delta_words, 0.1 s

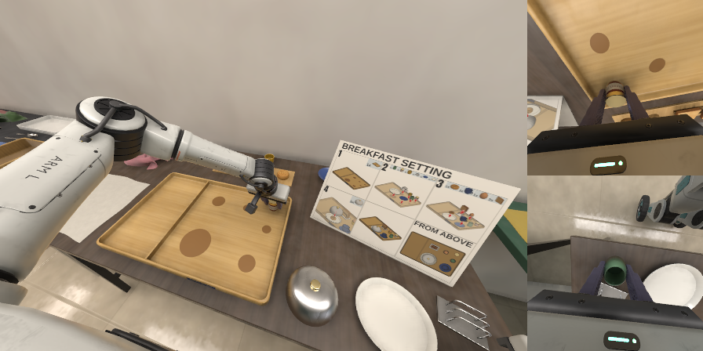R 452 526 9, 0 100 0, -96 0 30, 47. L 38 521 450, 17 91 39, -92 1 39, 43. Base. Head 17 40. Camera 1376, 0 64 76, 100 0 0

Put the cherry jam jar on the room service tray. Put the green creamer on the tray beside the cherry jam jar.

R tipaway 0 close 5 L down 2 close 5 B500500500 E499500
